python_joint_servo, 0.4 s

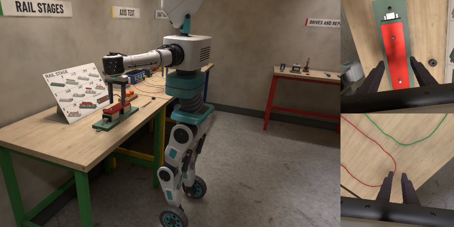R joints 97 78 -101 107 90 -86 -101, 404 -414 122, 0 0 -100, -77 -64 0, 22. L joints 83 72 -90 128 84 -86 -28, 346 292 101, 0 0 -100, 100 9 0, 70. Torso joints 392. Base. Camera -499 1332 588, 40 -83 -38, -89 -45 5
right.servo_j([1.695, 1.363, -1.761, 1.866, 1.577, -1.500, -1.760])
right.gripper.move(0.022)
left.servo_j([1.445, 1.256, -1.565, 2.241, 1.466, -1.508, -0.491])
left.gripper.move(0.070)
torso.move(0.392)
base.move(0.000, 0.000, 0.000)

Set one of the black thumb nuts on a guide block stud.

right.servo_j([1.697, 1.364, -1.760, 1.866, 1.578, -1.502, -1.761])
left.servo_j([1.491, 1.030, -1.575, 2.260, 1.490, -1.544, -0.276])
left.gripper.move(0.044)
torso.move(0.391)
